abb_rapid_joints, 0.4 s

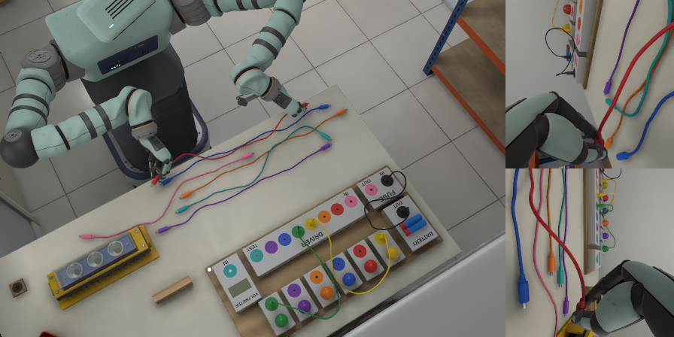R joints 125 56 -82 127 93 -120 100, 554 -97 924, 38 -50 -78, 88 45 13, 2, tips 14 29 105, 13 49 105, 5 38 54. L joints 123 82 -92 120 102 -128 104, 565 342 917, -9 63 -77, -98 -20 -5, 2, tips 10 -26 106, 14 -45 106, 6 -38 53. Torso joints 84. Base. Camera 1129 -121 2180, -34 19 -92, 50 86 -1
T_ROB_R: MoveAbsJ [125.3,56.1,-82.4,126.5,93.3,-119.5,99.8], vmax, fine, tool0;
T_ROB_R: g_MoveTo 2.0;
T_ROB_R: Set_thumb [13.7,28.7,104.5];
T_ROB_R: Set_index [13.4,48.9,105.4];
T_ROB_R: Set_middle [5.2,37.7,53.6];
T_ROB_L: MoveAbsJ [123.1,82.5,-91.5,120.1,102.4,-127.8,103.9], vmax, fine, tool0;
T_ROB_L: g_MoveTo 2.3;
T_ROB_L: Set_thumb [10.4,-26.4,105.9];
T_ROB_L: Set_index [14.2,-45.1,106.0];
T_ROB_L: Set_middle [5.6,-37.5,53.4];
Set_torso [83.9];
Set_base [0.0,0.0,0.0];

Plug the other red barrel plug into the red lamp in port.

T_ROB_R: MoveAbsJ [130.0,57.0,-77.0,119.4,102.7,-115.2,103.8], vmax, fine, tool0;
T_ROB_R: g_MoveTo 0.0;
T_ROB_R: Set_thumb [13.7,34.8,102.5];
T_ROB_R: Set_index [13.9,42.8,103.5];
T_ROB_R: Set_middle [5.2,36.9,54.9];
T_ROB_L: MoveAbsJ [127.5,86.4,-83.9,116.6,110.6,-120.6,98.4], vmax, fine, tool0;
T_ROB_L: g_MoveTo 0.0;
T_ROB_L: Set_thumb [13.2,-39.9,102.3];
T_ROB_L: Set_index [15.0,-37.0,103.4];
T_ROB_L: Set_middle [5.6,-37.3,54.1];
Set_base [0.0,-0.1,0.0];
